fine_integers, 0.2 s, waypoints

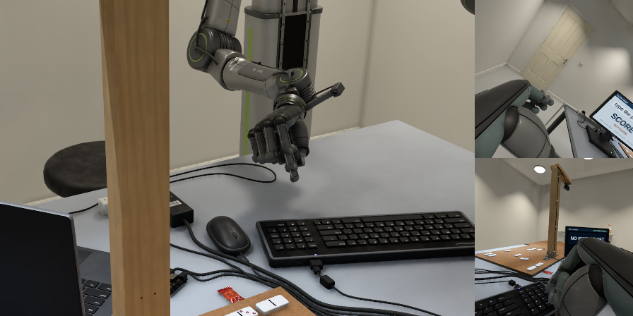R 678 -570 97, 69 -25 -68, 18 -85 49, 0, tips 25 53 96, 21 57 148, 7 51 88, -11 48 79, -26 46 71. L 687 373 251, 35 -89 -28, -93 -35 -5, 114, tips 18 13 147, 25 -124 148, 5 -124 149, -15 -125 145, -33 -123 122. Camera 1577 -1309 636, -76 52 -40, 55 83 3
67779,-57007,9706,25098,4898,9524,0,2506,5269,9551,2063,5715,14819,744,5135,8846,-1147,4795,7860,-2636,4570,7144,68733,37311,25068,17030,-12245,13265,11420,1790,1258,14702,2510,-12407,14843,474,-12448,14911,-1495,-12528,14465,-3342,-12295,12239

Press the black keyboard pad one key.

71812,-58183,6468,24915,3978,9830,0,2477,5300,9560,2059,5702,14872,730,5126,8835,-1145,4797,7851,-2634,4571,7136,68687,37274,25102,17015,-12256,13272,11420,1790,1258,14702,2510,-12407,14843,474,-12448,14911,-1495,-12528,14465,-3342,-12295,12239
